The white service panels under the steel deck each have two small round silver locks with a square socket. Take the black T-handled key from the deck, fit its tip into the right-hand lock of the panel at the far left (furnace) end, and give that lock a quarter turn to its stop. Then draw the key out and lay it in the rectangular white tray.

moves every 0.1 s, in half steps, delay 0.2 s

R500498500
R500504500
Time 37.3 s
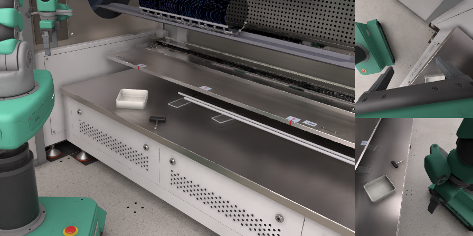C525 R377613656500600500496500600110e380500617

R500516500e500520500
R501534498e500538500
R501548498e500550500
R500554500e500552504
R500550500e500548504
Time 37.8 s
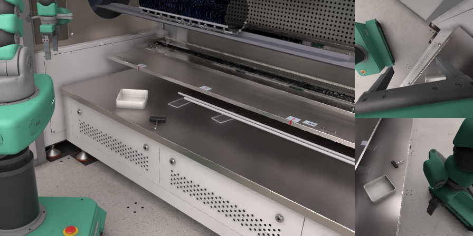C525 R377618655500600500496500600110e380504617

R500538500e499540502
R500532500e499536497
R500528500e500536496
R500516500e500524496
Re502508496
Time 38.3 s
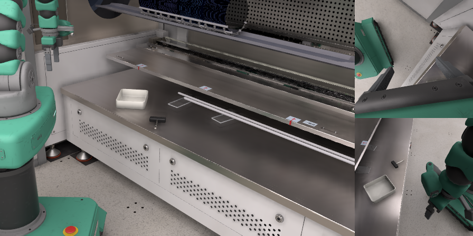C525 R377630656500600500496500600110e380516617

hold
hold
hold
R501500498500498500460
R506500496500494500460
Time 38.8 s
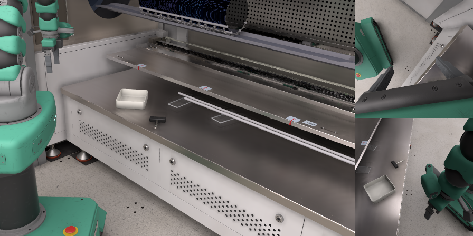C525 R377631656500600500495500600110e380518617

R521504493501482498460
R540508486500468496460
R564514478501450494484
R582516473503436493500
R594518470504428491500
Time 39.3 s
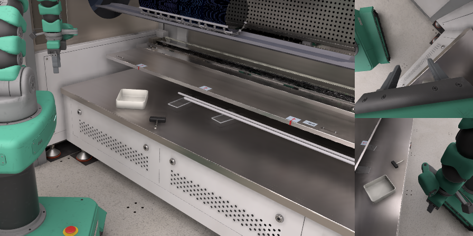C525 R383633653502600500478500598070e383519616

R597518469504424491500
R601520471505424494500
R604520472505424494500
R604520472508424493500
R602520472507424495500
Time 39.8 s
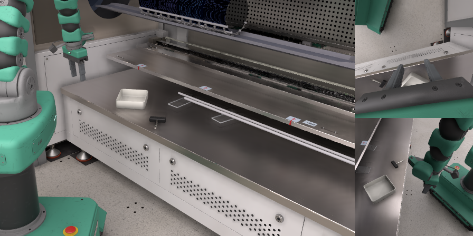C525 R408638646505600508423499563054e402520610

R604520477508424497500
R606520478508426497500e639540436
R597518482507430499500
R589516485507436499500
R582514491507442499500
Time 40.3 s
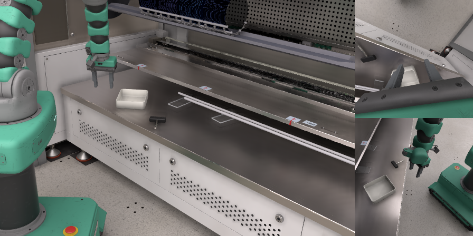C525 R434644639500598517400499501054e434526597

R576512490506446501500
R573512491504446500500
R567514490504448502500e530540483
R565514494504448502500e521526508
R567510499504448502500e514520527
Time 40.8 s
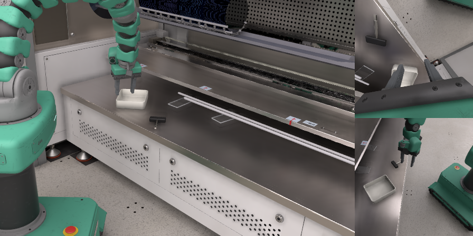C525 R455648636488597521413500451054e457541580

R566508501504448502500e509520542
R565510503505448504500e514522558
R566510505505446504500e521522568
R564514506503448504500e526528570
R559514511503450504500e532534567
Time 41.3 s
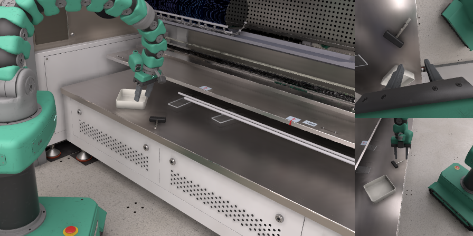C525 R473653633475596516444499417054e462548585

R559518511503452504500e539542561
R559530511503454504500e544556552
R565540513503460504500e554570544
R554544517501472503500e543572530
R533540514502486501500
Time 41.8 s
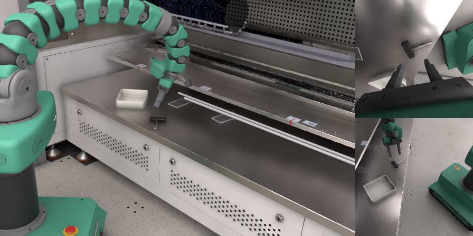C525 R490659635467594505484500401054e471558601

R513522511
R508506506501500498500
hold
hold
hold
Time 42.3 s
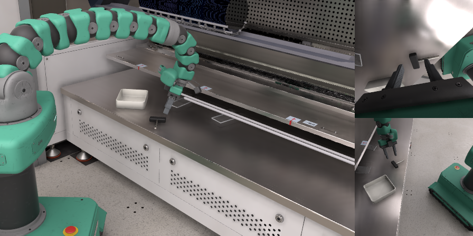C525 R497666637466594502494500400054e478571606

R500498500
hold
R500496500
hold
hold
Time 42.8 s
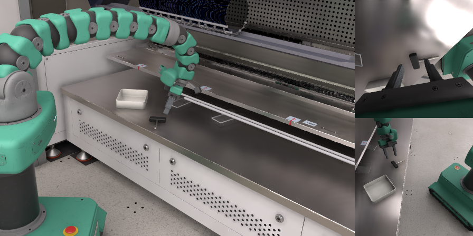C525 R497666637466594502494500400054e478571606

hold
R498502499
R496508500
R488528501500498500500
R484546501
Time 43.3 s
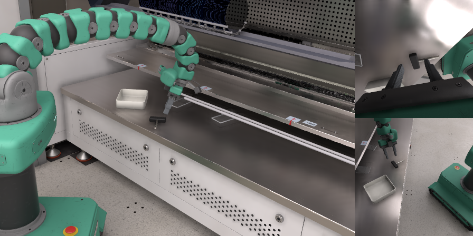C525 R497666637466594502494500400054e478571606

R482552500
R487540500
R493522501
R499508502
hold
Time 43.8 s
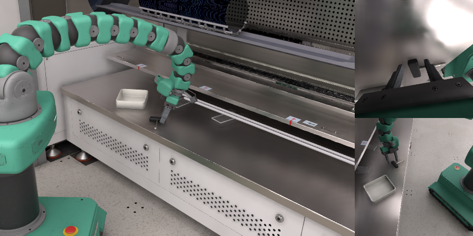C525 R493677637465594501495499400054e477578608

hold
R500496500501500498460
R498498499501498498460
R498498499500498500460
R498498499500500500470
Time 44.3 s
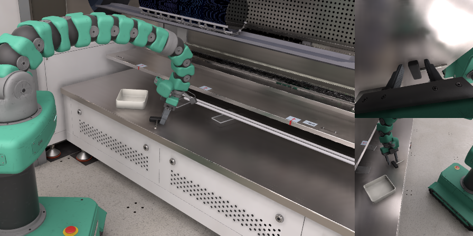C525 R493678638466594502495500400045e477578608

hold
hold
hold
hold
hold
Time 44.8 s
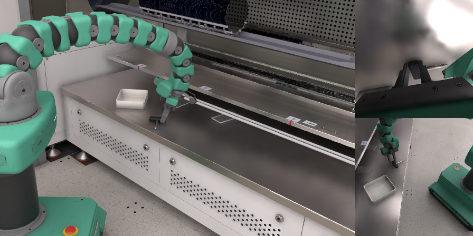C525 R493678638466594502495500400025e477578608

R498494499
R497484496500502500500
R495470493500506500500
R490456484499518497500
R484450477497532492500
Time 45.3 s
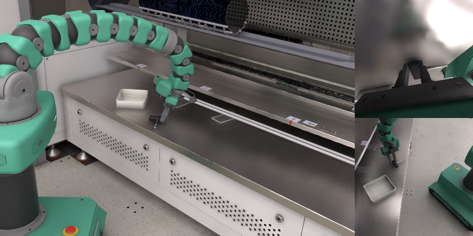C525 R493676637467594502494500400025e477577607

R483456472494548488500
R480470468492562485500
R476480466490570484500
R473484469487572485500
R473488469484574488500
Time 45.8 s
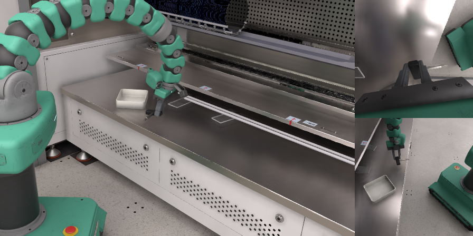C525 R488667630479597510455499411025e475558598

R470492470483574490500
R469492472484574492500e466474510
R468492474483576494500
R465494476479576499500
R467496477478576500500
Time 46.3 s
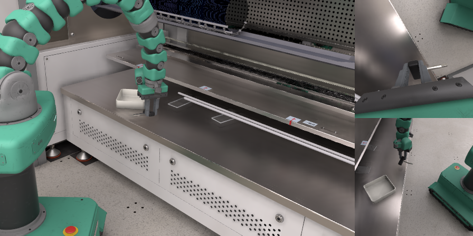C525 R481665623494600505410497457025e467547596

R467494482479574501500
R466492484480574504500
R467492486483574507500
R467494486484576510500
R469496485483574512500
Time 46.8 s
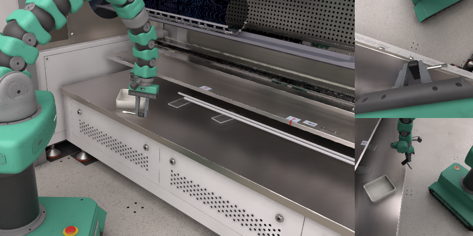C525 R472664618491599490403494524025e458545603

R470496488484574515500
R469494490487574518500
R473494491490574520500
R474494490492574521500
R475494488494572522500
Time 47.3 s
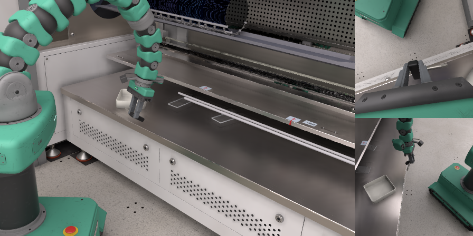C525 R464663615471595489441491580025e462546602

R473496483498570528500
R468502478501566534500
R468512474507564541500
R472522471511562545500
R477538474518558546500
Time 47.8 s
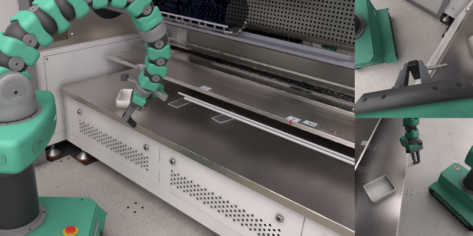C525 R456664611448584512503487599025e475550586

R483548481523556544500
R493558488527554540500
R501560494531552533500e510644401
R504564497528544525500e494632435
R507566499524536518500e484620468
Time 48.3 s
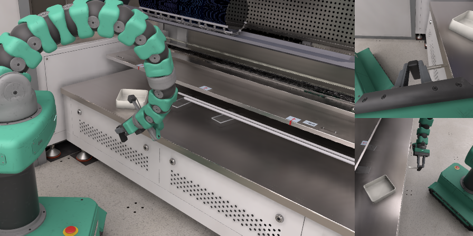C525 R452676606437553557557482580025e490578553

R507566503520528514500e486610498
R507574508514520509500e488604521
R508578511509512504500
R508560511504506500500
R504536511
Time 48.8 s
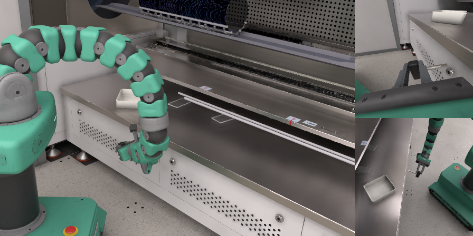C525 R454694606450532580579479558025e487610547

R504516506
hold
hold
R499496502
hold
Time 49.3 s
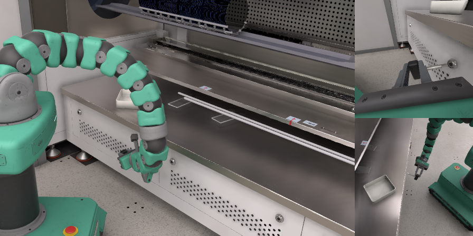C525 R455702608451531582580478556025e486620552

hold
hold
R497498501
hold
hold
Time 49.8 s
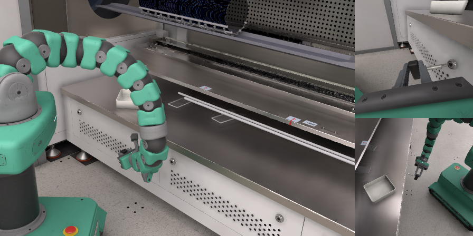C525 R455702608451532581580478556025e486620552

hold
R508498506502500501500
R515500514
R515500516
R509498513
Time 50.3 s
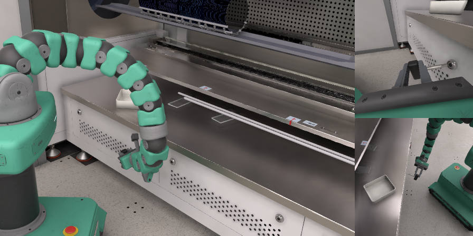C525 R456702609451531581580478556025e486620553

R505498509
R501498507
R500500504
R501502503
R501504503
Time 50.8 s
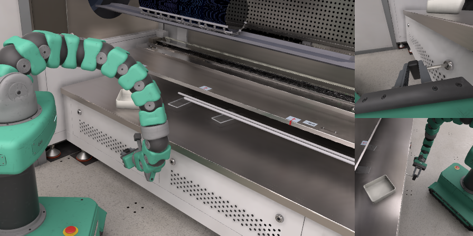C525 R458703611451531582580478556025e486621555

R501502503
R504496502498496504500
R509488500492490507500
R513482495488482512500
R515478492484478515500
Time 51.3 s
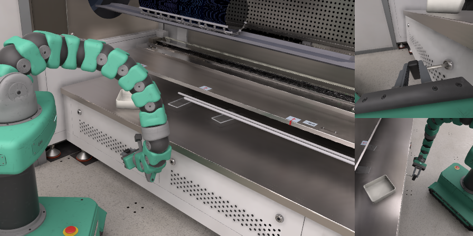C525 R458703611450530581579479557025e486623556

R515478492482476514500
R514478494485478513500
R509484500490488506500
R502492505494500499500
R494498513491510487500
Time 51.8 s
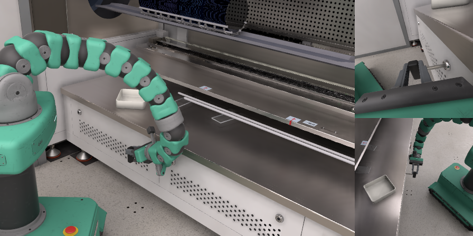C525 R462699609431534564568499574025e492617561

R487500518484516477500
R486502520479514470500
R490504517478506467500
R491504514478502467500
R493502510480498473500
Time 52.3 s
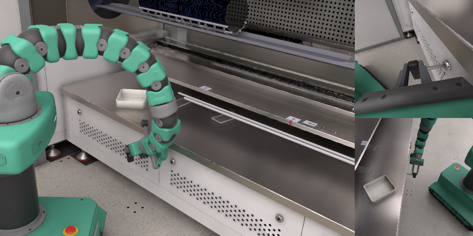C525 R460699612444554563574499567025e490605562

R497502507487496481500
R497500507496496489500
hold
R497498505502496496500
hold
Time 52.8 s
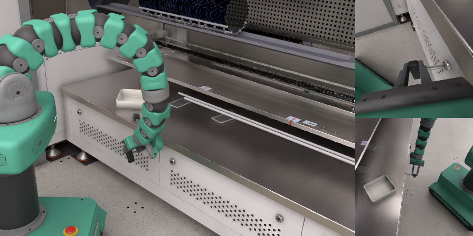C525 R459700612455571554575497566025e486594565

hold
hold
R497498505500496496500
R497500505490494489500
R497500505483492481500
R498502504478492476500
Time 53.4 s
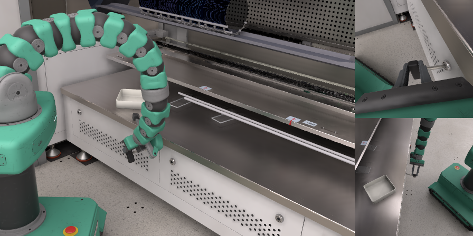C525 R459700612456573553574496567025e486593566

R498502504475492473500
R498500504473490474500
R500500504473490474500
R501500503473490474500
R499500502473492474500
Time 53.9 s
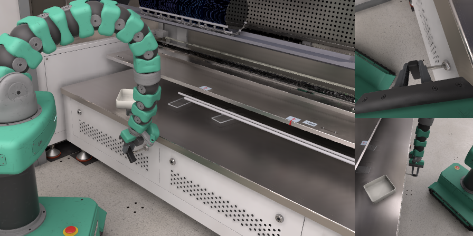C525 R459701612470590533571498570025e479582579

R498500504478492476500
R498500504482494478500
R497500505485494481500
R497500505485494484500
R497500505489496486500
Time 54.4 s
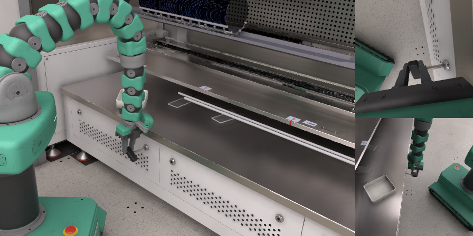C525 R459702612490599509569500573025e463576602

R497500505490496489500
R497500505490496489500e457506526
R498500504490494489500
R497500505491494487500
R498500504490494489500
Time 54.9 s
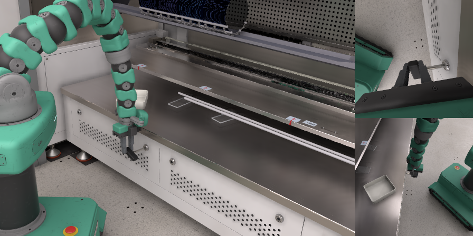C525 R459702612502600497569501572025e446577612

R496502505490496489500
R495502502492496489500
R495504502491496487500
R495504502485494484500
R495506502479494479500
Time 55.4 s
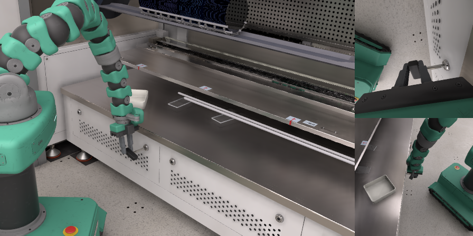C525 R459703612513598487569500572025e433581613

R495506502475496477500e477532520
R495508502476496475500e478538532
R496508503476494475500e479542534
R496506503477494478500e482544533
R497504501484494483500
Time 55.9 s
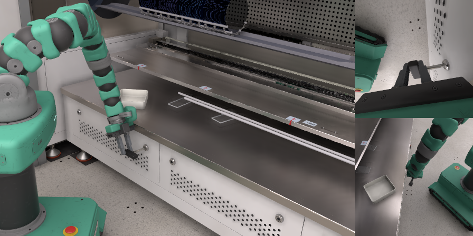C525 R459705612532589469570500572025e426588616

R496502503492494494500e489518519
R496500503495494497500
hold
R496500503497496501500
hold
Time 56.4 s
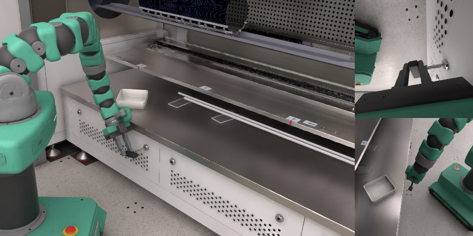C525 R460705612544580460569499573025e423594622

hold
R497498501505496509500
R499494497513496519500
R495490491516496521500
R491490487513498515500
R482486482507500508500
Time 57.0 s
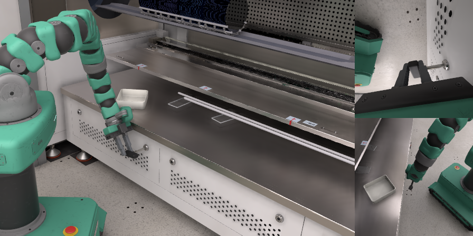C525 R459705612539585464568500573025e424591621

R476474480
R472446484
R469418485499500502500
R471392500
R474380512498500504500
